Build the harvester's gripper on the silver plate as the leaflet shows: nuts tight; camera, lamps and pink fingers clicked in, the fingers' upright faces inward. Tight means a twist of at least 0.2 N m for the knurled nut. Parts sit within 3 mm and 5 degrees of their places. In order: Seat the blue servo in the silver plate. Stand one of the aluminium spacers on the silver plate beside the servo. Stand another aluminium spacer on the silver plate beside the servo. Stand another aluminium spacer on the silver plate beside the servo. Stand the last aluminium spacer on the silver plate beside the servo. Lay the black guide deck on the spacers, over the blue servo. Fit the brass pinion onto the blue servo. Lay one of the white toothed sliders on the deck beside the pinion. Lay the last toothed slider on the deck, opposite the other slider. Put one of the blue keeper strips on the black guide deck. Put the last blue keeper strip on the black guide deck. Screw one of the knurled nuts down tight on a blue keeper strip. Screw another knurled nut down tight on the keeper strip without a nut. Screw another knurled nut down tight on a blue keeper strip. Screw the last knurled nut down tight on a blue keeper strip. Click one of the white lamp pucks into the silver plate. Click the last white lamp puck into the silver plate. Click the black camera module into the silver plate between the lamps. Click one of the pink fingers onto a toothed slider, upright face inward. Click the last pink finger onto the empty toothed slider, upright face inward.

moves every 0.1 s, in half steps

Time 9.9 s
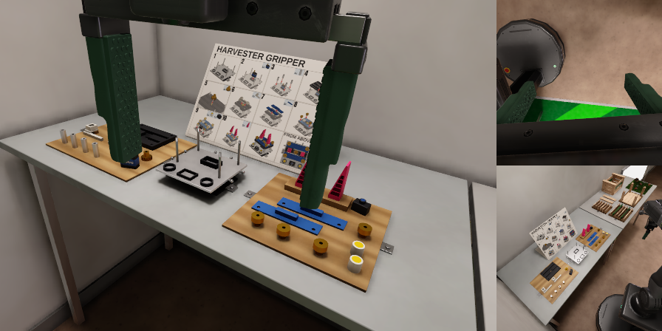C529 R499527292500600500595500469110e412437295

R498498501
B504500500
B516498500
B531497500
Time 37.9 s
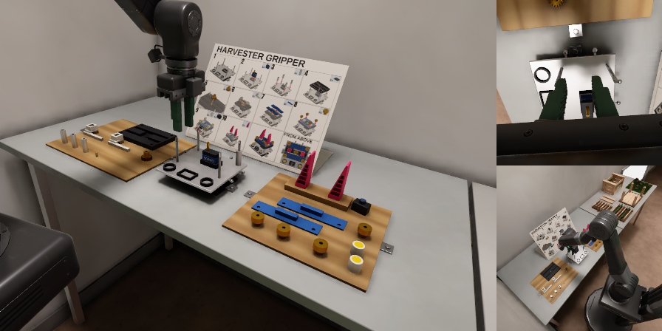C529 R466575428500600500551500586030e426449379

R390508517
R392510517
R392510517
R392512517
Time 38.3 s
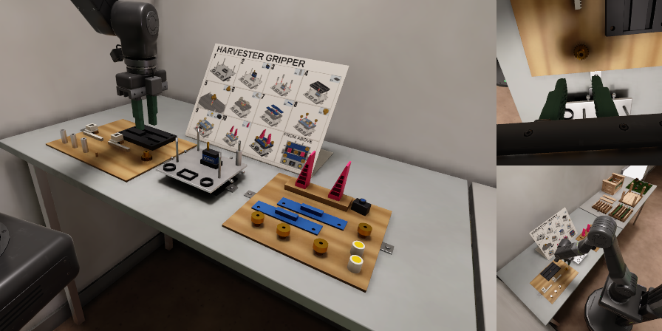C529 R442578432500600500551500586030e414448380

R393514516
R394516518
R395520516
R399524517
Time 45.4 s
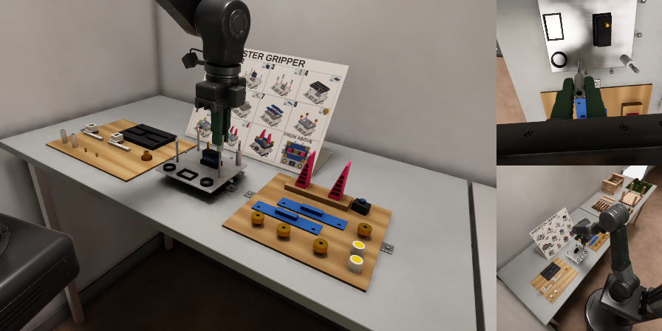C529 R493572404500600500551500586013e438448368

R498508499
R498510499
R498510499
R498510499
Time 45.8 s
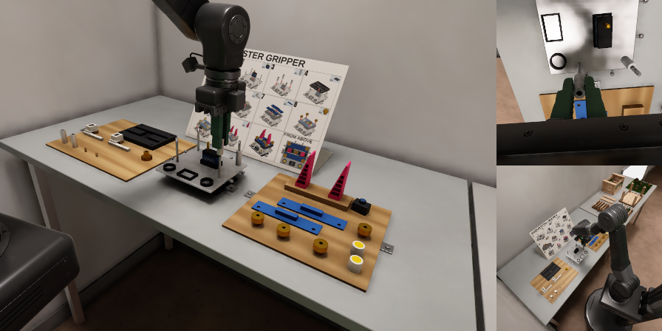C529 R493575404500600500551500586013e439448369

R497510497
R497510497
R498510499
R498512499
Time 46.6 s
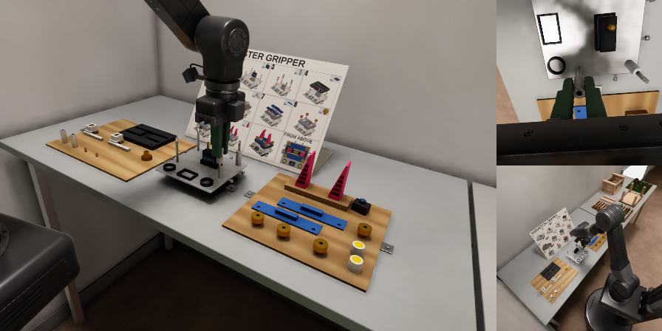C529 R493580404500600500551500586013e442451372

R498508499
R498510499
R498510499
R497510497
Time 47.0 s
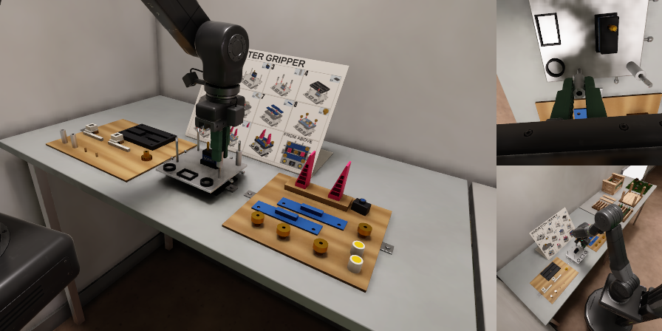C529 R493582404500600500551500586013e443452373

R497510497
R498510499
R498510499
R498510499
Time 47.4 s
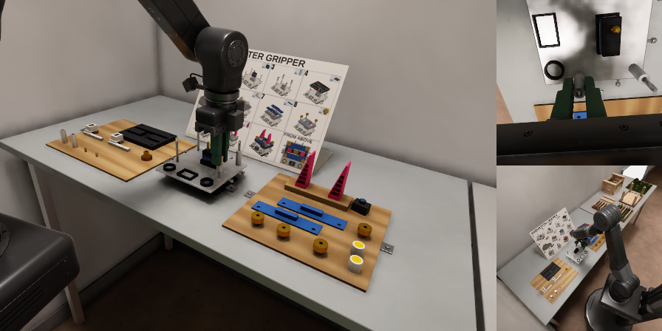C529 R493585404500600500551500586013e444453374

R498510499
R498510499
R499510498
R499510498
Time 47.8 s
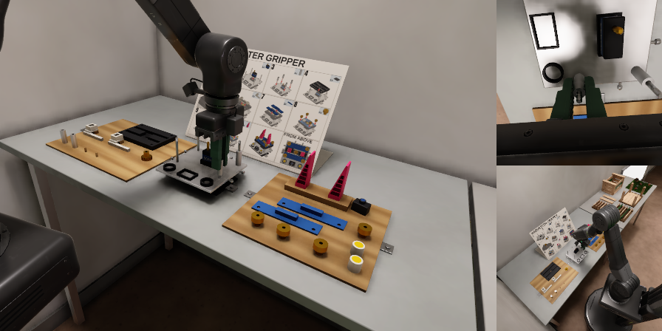C529 R493587404500600500551500586013e445454376

R498510499
R498510499
R498508499
R497504497
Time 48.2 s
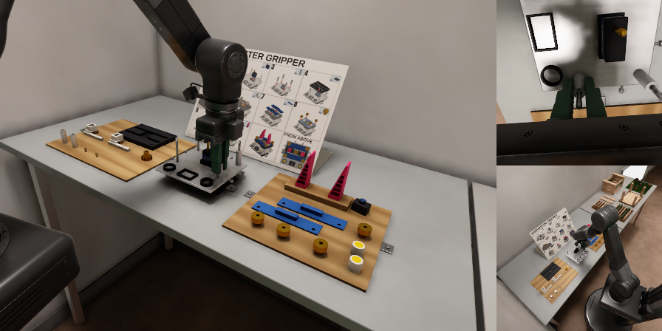C529 R493589404500600500551500586013e446455377

R497500497500500500511
hold
R498500499
hold
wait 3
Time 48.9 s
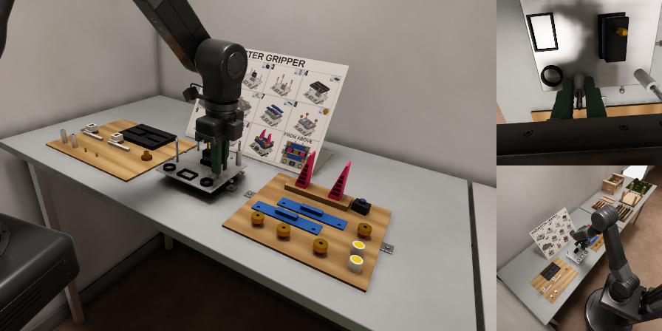C529 R493590404500600500551500586013e446455377

hold
hold
hold
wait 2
R498480499
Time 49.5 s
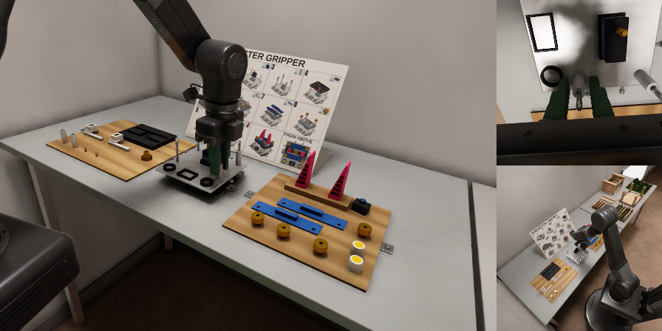C529 R493589404500600500551500586024e446455377

R498460499500500500506
R494444498
R489442501
R465452512
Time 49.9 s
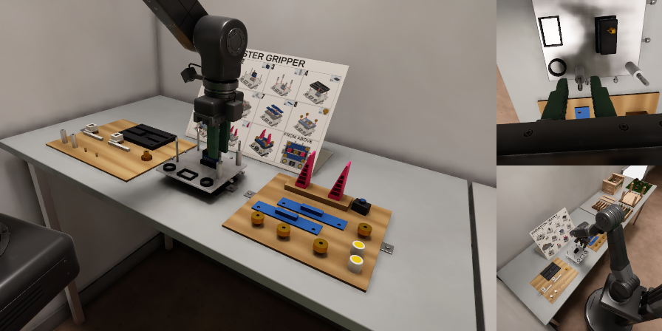C529 R491578405500600500551500586030e441450372

R439470523
R417484531
R405490536
R401494537
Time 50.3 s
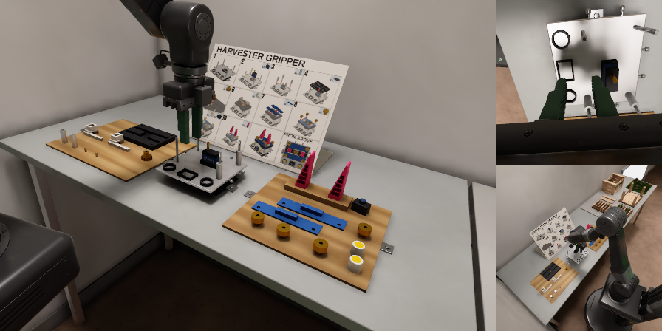C529 R473575412500600499551500586030e430446371

R401500537
R401502537
R400504539
R401506537
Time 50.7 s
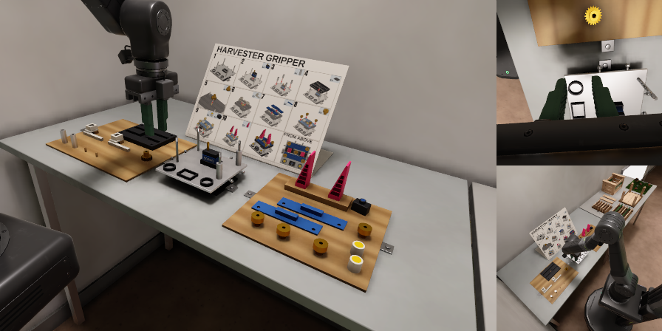C529 R452576420500600499551500586030e420445373

R403508537
R402508539502500501500
R402510539
R403512537
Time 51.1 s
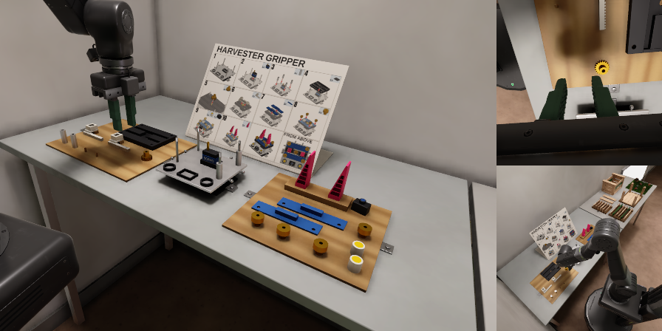C529 R431578429501600500551500586030e410445377

R405514538
R405516538
R405516538
R405520538
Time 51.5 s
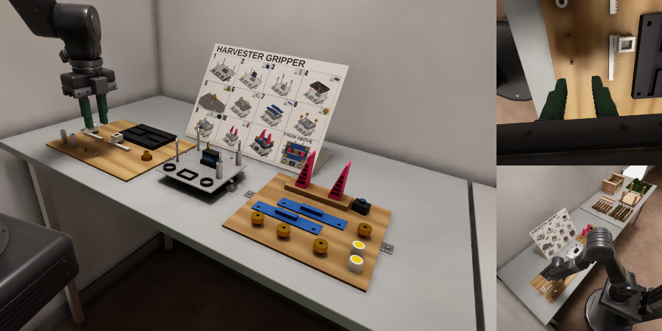C529 R410581437501600500551500586030e400448382

R407522537
R419524532
R434524526
R453526517
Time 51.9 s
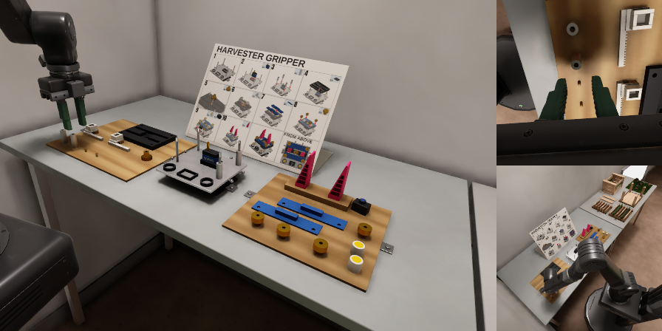C529 R394587444501600500551500586030e390453389

R470524510
R486514504
hold
hold
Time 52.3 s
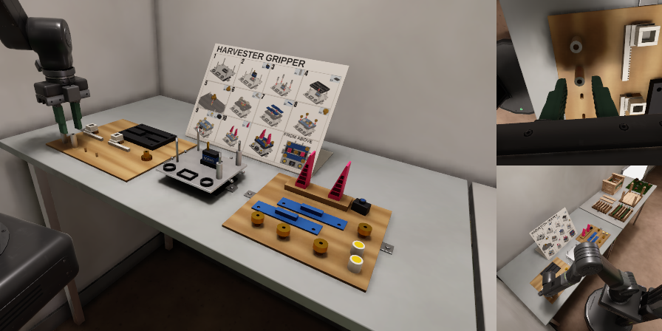C529 R391590445500600500551500586030e387455392

hold
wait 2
R503498497
hold
hold
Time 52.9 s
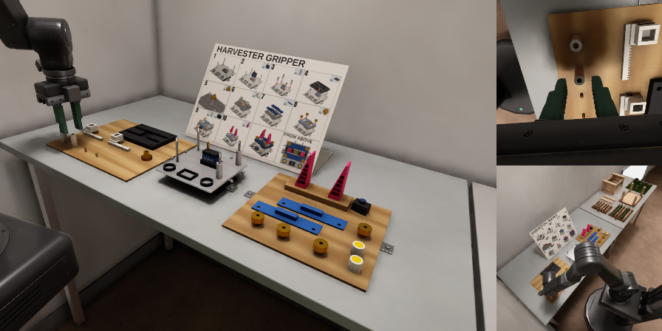C529 R391590445500600500551500586030e388455392

R502500499
hold
R501500498
R501510498
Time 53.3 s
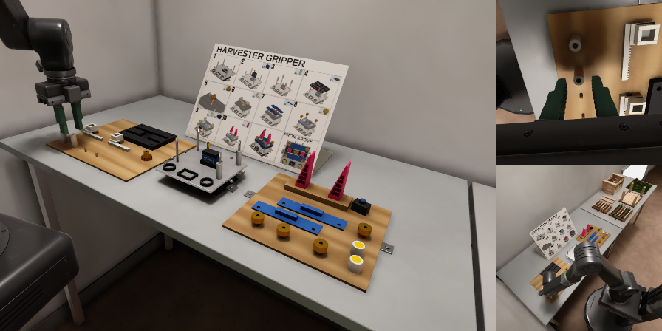C529 R391590445500600500551500586030e388455392

R501524498
R501530496
R501528498
R501520498
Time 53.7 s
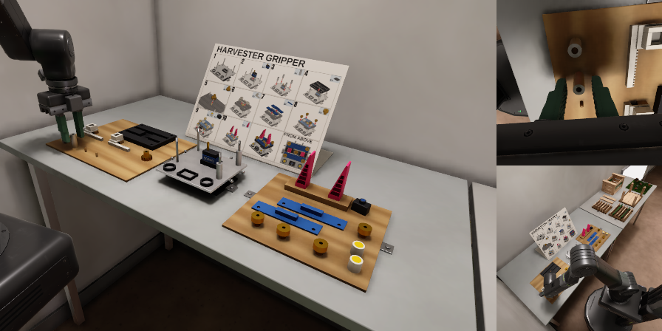C529 R391596445500600500551500586030e387459396

R501510498
hold
hold
R501498498500500500470
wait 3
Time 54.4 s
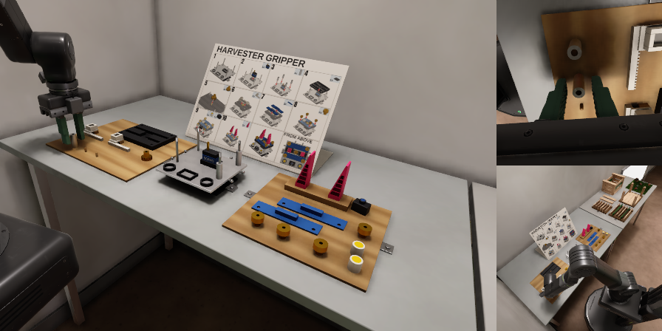C529 R391597445500600500551500586030e386460397

hold
hold
hold
hold
R503480497
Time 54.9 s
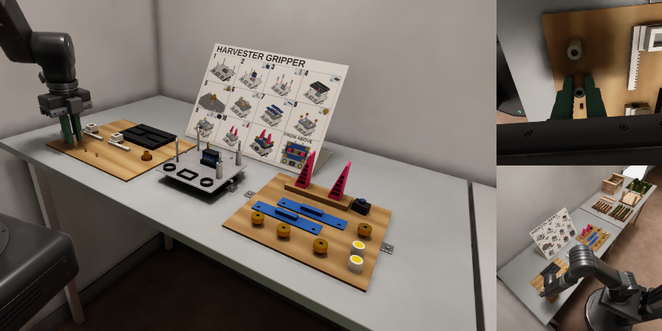C529 R391597445500600500551500586013e386460397

R507462496
R526456495
R552460493
R578462492
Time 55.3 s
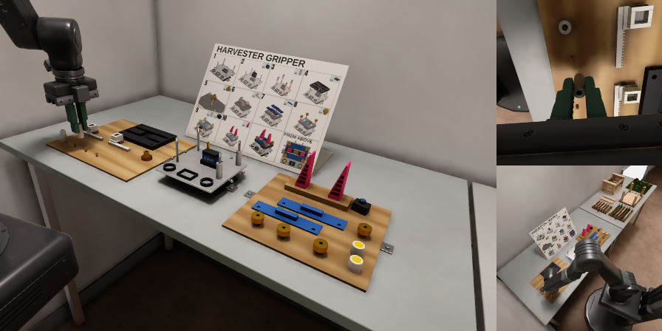C529 R399588444500600500551500586013e391455392

R595462489
R602464487
R602466487
R602468489
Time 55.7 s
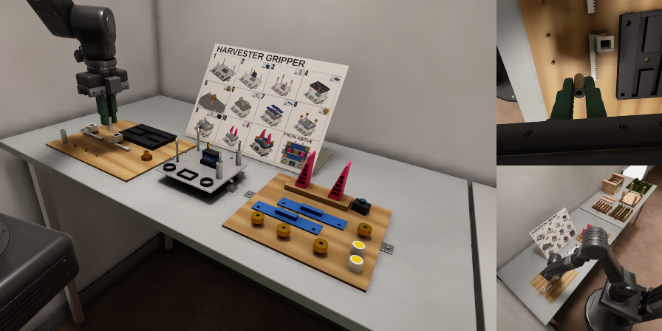C529 R421581442500600500551500586013e403451387

R602470489
R602472489
R603474490
R604476488
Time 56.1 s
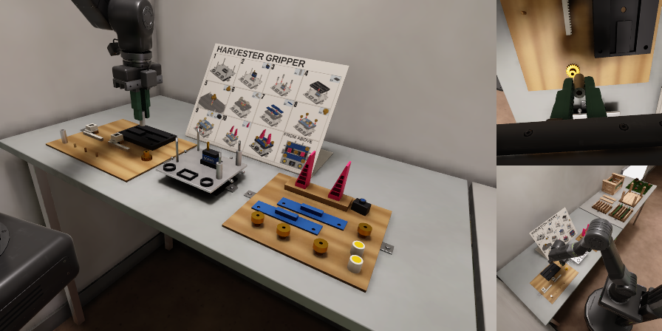C529 R443575440500600500551500586013e413449384

R604478488
R602480489
R600482488
R589486489
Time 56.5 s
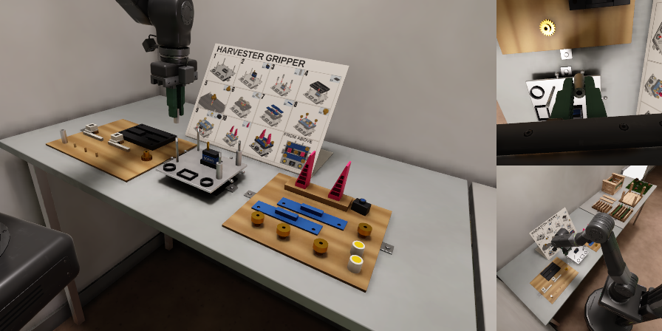C529 R465571438500600500551500586013e424450382

R576492492
R559502493
R541508496
R520506496
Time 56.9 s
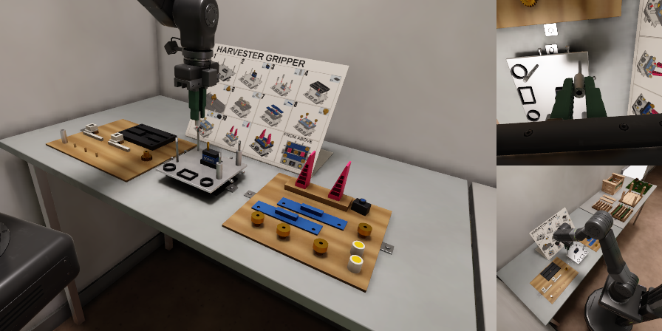C529 R476572437500600500551500586013e431453383

hold
hold
hold
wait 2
R496500499
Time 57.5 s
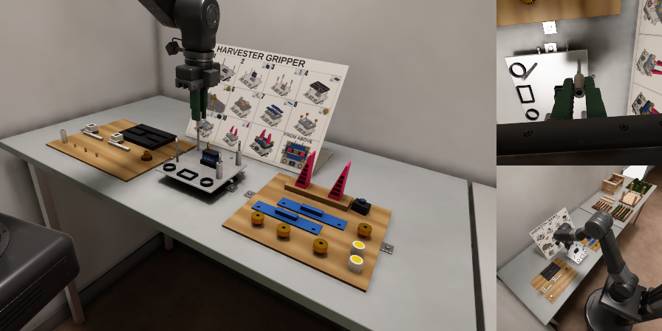C529 R477572437500600500551500586013e431453383

R496500501
hold
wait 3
R499500498
R499504498
